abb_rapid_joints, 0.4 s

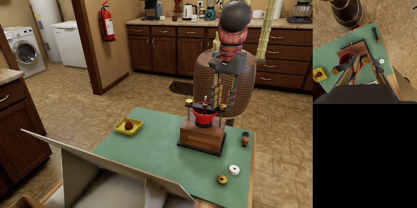R joints -5 16 28 84 0 52 -152, 630 49 1035, 0 0 -100, 39 92 0, 34. Torso joints 254. Camera 1267 78 1399, -79 -35 -51, -38 93 -5
MoveAbsJ [-4.6,15.5,28.0,84.0,-0.1,52.3,-152.5], vmax, fine, tool0;
g_MoveTo 34.2;
Set_torso [254.4];

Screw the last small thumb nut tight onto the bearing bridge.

MoveAbsJ [-4.6,15.7,27.9,83.9,-0.2,52.3,-166.1], vmax, fine, tool0;
g_MoveTo 20.3;
